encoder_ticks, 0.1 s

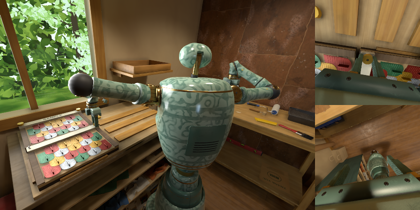R joints 154 91 -117 121 -136 149 -147, 337 -432 240, 0 1 -100, -86 -50 -1, 110. L joints 65 123 -79 121 -106 78 -81, 220 558 77, -2 1 -100, -84 -54 1, 27. Torso joints 288. Base. Camera -611 336 567, 90 -19 -40, -18 -98 6
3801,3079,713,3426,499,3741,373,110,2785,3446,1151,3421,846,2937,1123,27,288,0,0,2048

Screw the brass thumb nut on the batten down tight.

3801,3078,713,3426,500,3740,374,110,2783,3446,1153,3421,845,2935,1110,18,288,0,0,2048
